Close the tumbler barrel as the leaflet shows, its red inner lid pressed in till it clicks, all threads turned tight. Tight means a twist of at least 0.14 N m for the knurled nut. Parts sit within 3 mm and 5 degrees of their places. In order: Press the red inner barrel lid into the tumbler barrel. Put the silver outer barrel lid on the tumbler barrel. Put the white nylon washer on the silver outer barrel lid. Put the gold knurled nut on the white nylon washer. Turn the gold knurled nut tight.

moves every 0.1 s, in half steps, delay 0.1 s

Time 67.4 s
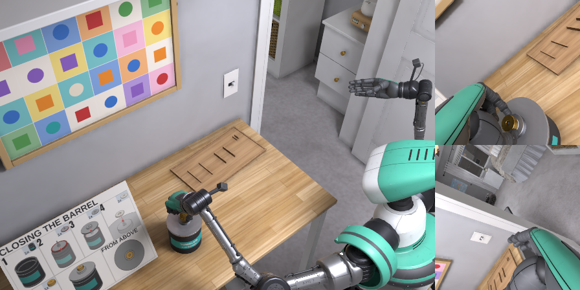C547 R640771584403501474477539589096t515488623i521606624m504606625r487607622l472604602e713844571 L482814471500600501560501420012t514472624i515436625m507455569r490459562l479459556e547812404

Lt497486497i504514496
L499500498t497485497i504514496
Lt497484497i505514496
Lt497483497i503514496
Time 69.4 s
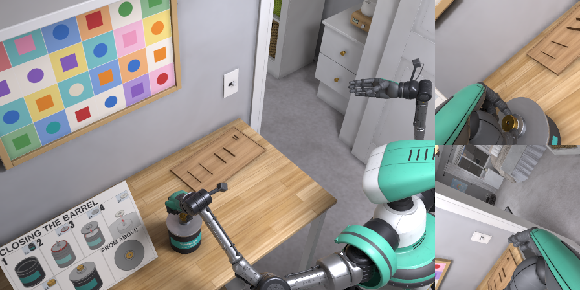C547 R640771584403501474477539589096t515488623i521606624m504606625r487607622l472604602e713844571 L482814471500600501560501420011t514472624i516436625m507455569r490459562l479459556e547812404

Lt497486497i504513496
Lt497485497i504514496
Lt498483497i504514496
Lt498483497i502514496
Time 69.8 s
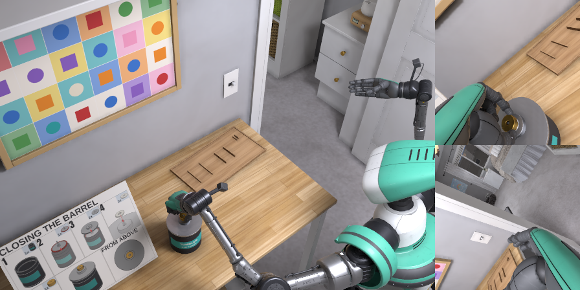C547 R640771584403501474477539589096t515488623i521606624m504606625r487607622l472604602e713844571 L482814471500600501560500420010t509472624i521438625m507455569r490459562l479459556e547812404

Lt500482497i501514496
Li499514496
Lt496496500i504501500
Lt495499500i505498500
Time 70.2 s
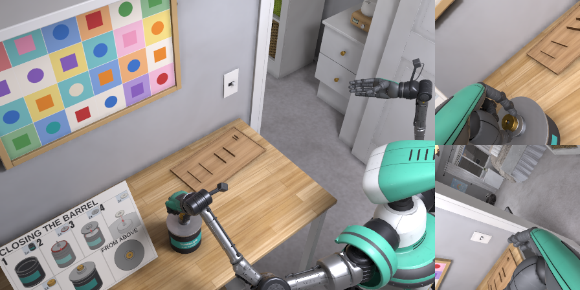C547 R640771584403501474476539589096t515488623i521606624m504606625r487607622l472604602e713844571 L482814470500600501560500420004t502468624i527442625m507455569r490459562l479459556e547812404

Lt495500499i505497500
Lt499503499i501495500
Lt506506500i494493500
Lt513508500i487492500
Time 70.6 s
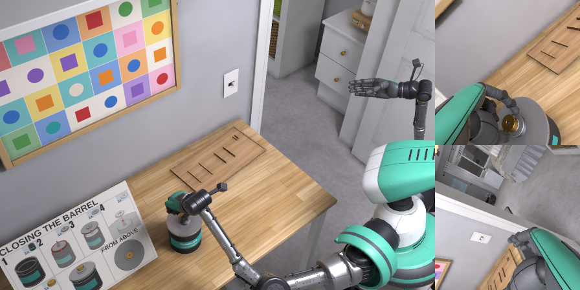C547 R640771584403501474477539589096t515488623i521606624m504606625r487607622l472604602e713844571 L482814471500600501560500420008t498470624i531438625m507455569r490459562l479459556e547812404

Lt515506500i486494500
Lt511501499i491499499
Lt505493499i496507499
Lt502486498i500514498
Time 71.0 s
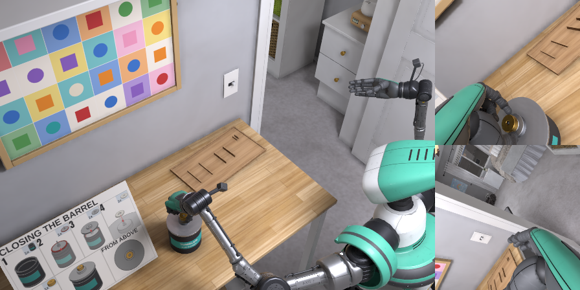C547 R640771584403501474477539589096t515488623i521606624m504606625r487607622l472604602e713844571 L482814471500600501560500420016t514475624i516432624m507455569r490459562l479459556e547812404

Lt502485497i501514497
Lt498486497i502514497
Li503514496
Lt497486497i504514496
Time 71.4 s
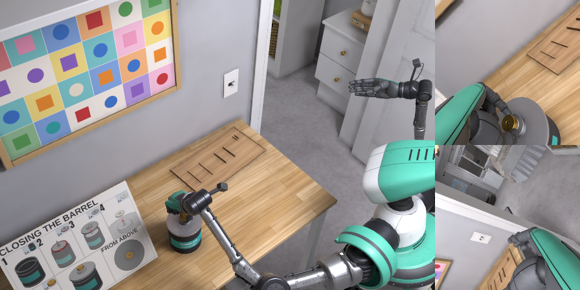C547 R640771584403501474477539589096t515488623i521606624m504606625r487607622l472604602e713844571 L482814471500600501560501420012t514472624i516436625m507455569r490459562l479459556e547812404

Lt497485496i504514495
Lt497484497i504514496
Lt498483497i503514496
Lt499482497i502514496
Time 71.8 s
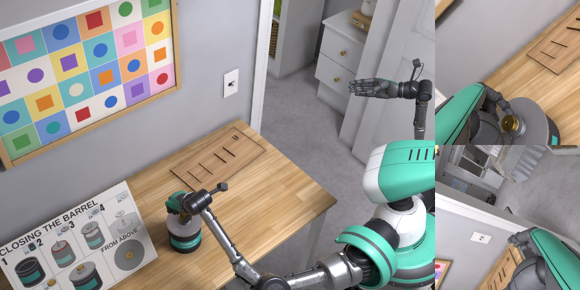C547 R640771584403501474477539589096t515488623i521606624m504606625r487607622l472604602e713844571 L482814471500600501560500420009t507471624i522439625m507455569r490459562l479459556e547812404

Lt501482497i500514496
hold
Lt496499500i504499500
Lt495501500i505496500
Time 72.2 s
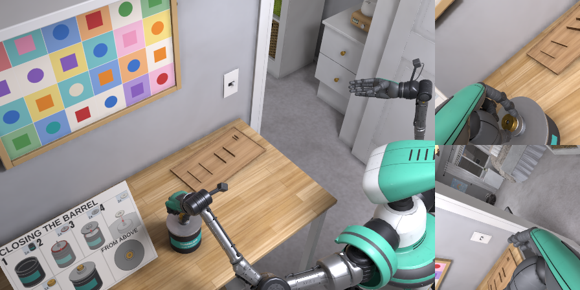C547 R640771584403501474476539589096t515488623i521606624m504606625r487607622l472604602e713844571 L482814470500600501560500420003t501467624i527443625m507455569r490459562l479459556e547812404

Lt497502500i504495500
Lt504505500i498493500
Lt511508500i490492500
Lt515508500i486493500
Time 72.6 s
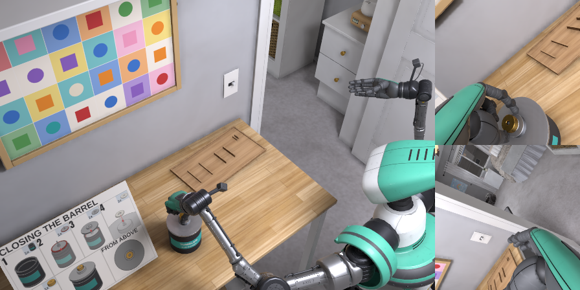C547 R640771584403501474477539589096t515488623i521606624m504606625r487607622l472604602e713844571 L482814471500600501560500420010t500471624i529437625m507455569r490459562l479459556e547812404

Lt512503499i488497500
L500500500t507496499i494504499
Lt504488498i499512498
Lt502485497i501515497
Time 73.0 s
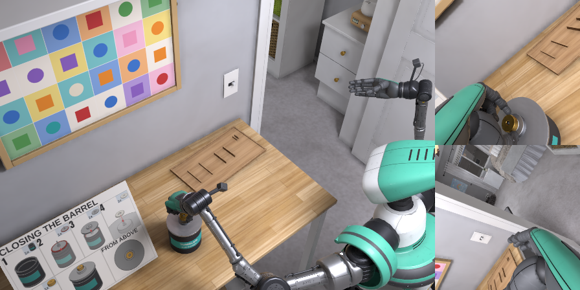C547 R640771584403501474477539589096t515488623i521606624m504606625r487607622l472604602e713844571 L482814471500600501560500420014t514474624i516434624m507455569r490459562l479459556e547812404

Lt499486497i502514497
Lt498487497
Lt498486497i504514496
Lt497485497i504514496
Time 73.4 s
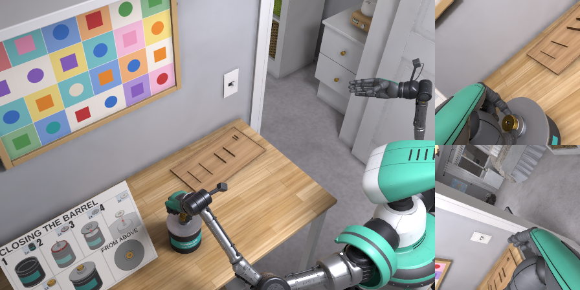C547 R640771584403501474477539589096t515488623i521606624m504606625r487607622l472604602e713844571 L482814471500600501560501420012t512473624i516436625m507455569r490459562l479459556e547812404

Lt497484497i504514496
Lt498483497i503514496
Lt500482497i503514496
Lt501482497i501514496
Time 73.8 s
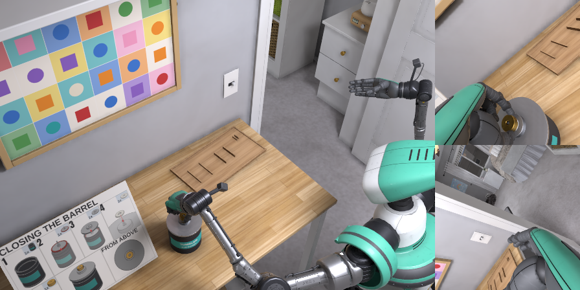C547 R640771584403501474476539589096t515488623i521606624m504606625r487607622l472604602e713844571 L482814471500600501560500420008t505471624i523439625m507455569r490459562l479459556e547812404

Li499513496
Lt497497500i503500500
Lt496501500i505497500
Li505496500
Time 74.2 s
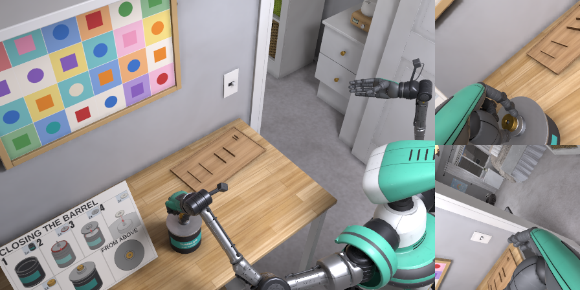C547 R640771584403501474476539589096t515488623i521606624m504606625r487607622l472604602e713844571 L482814470500600501560500420004t499468624i528443625m507455569r490459562l479459556e547812404

Lt501503500i500494501
Lt508507500i493492500
Lt514508500i487492500
Lt514506500i486494500
